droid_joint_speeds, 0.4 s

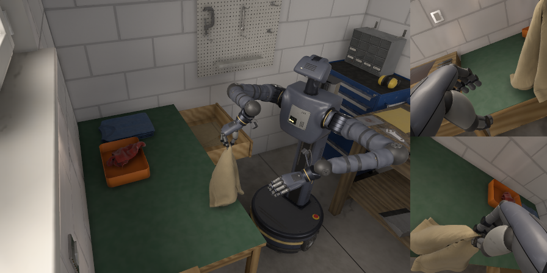R joints 107 9 -87 71 67 -102 88, 631 -37 474, 0 0 -100, 85 -53 0, 0, tips 13 39 124, 22 51 126, 1 50 127, -12 47 121, -28 49 109. L joints 117 69 -123 110 90 -21 31, 577 233 369, 19 -43 -88, -92 24 -31, 59, tips 15 -10 125, 21 -84 125, 4 -85 125, -13 -85 121, -28 -87 109. Torso joints 639. Base. Camera 1446 766 1333, -52 -63 -58, -77 63 1

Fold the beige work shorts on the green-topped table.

[0.00, 0.01, 0.00, 0.02, 0.00, -0.01, 0.01, 1.00, 0.000, 0.000, 0.000, 0.000, 0.000, 0.000, 0.000, 0.000, 0.000, 0.000, 0.000, 0.000, 0.000, 0.000, 0.000, 0.01, 0.01, 0.00, 0.01, -0.01, 0.00, 0.01, 0.38, 0.000, 0.000, 0.000, 0.000, 0.000, 0.000, 0.000, 0.000, 0.000, 0.000, 0.000, 0.000, 0.000, 0.000, 0.000, 0.000, 0.000, 0.000, 0.000]
